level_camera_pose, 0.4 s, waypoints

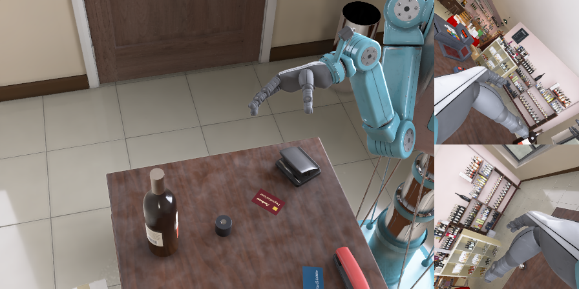R 147 810 751, -40 1 -92, -85 37 37, 96, tips 15 -12 123, 21 106 124, 4 106 125. L 642 914 529, -94 -6 33, 33 -6 94, 96, tips 15 12 123, 21 -106 124, 4 -106 125. Camera 2272, 2 78 63, 100 -3 0
R537703438460501408415537537096t500500500i500500500m500500500 L661728382406494533533494594096t500500500i500500500m500500500

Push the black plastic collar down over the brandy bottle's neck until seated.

hold
